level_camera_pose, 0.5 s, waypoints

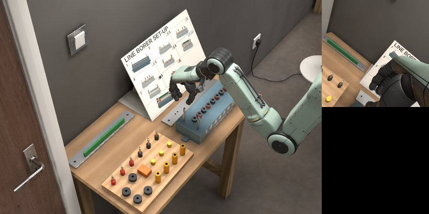R 77 1204 1163, 1 100 0, -80 0 60, 26, tips 20 32 149, 30 76 150, 8 78 150, -14 48 80. Base. Camera 1426, 0 73 68, 100 0 0
R519801541501600500420500560026t500500500i500500500m500500500r500500500 B500500500

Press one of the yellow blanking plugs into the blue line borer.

R507808524500600500421499562007t501516496i499493497m500492497r500501495
